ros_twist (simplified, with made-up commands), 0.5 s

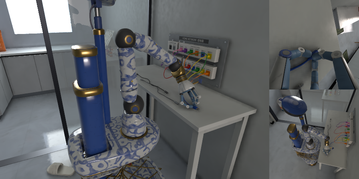R 355 -140 10, 15 -60 -78, -75 -59 31, 8, tips 0 -16 132, 3 2 129, -14 10 132. Base. Camera -255 -726 443, 37 84 -39, 91 -41 -1

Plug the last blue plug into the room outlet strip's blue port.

twist: {linear: {x: 0.000, y: 0.000, z: 0.000}, angular: {x: 0.00, y: 0.00, z: 0.00}}
gripper: {position: 0.017}
thumb: {thumb_x: 0.000, thumb_y: -0.003, thumb_z: 0.000}
index: {index_x: 0.019, index_y: 0.011, index_z: 0.004}
middle: {middle_x: -0.003, middle_y: -0.003, middle_z: 0.000}
cmd_vel: {linear: {x: 0.000, y: 0.000}, angular: {z: 0.000}}
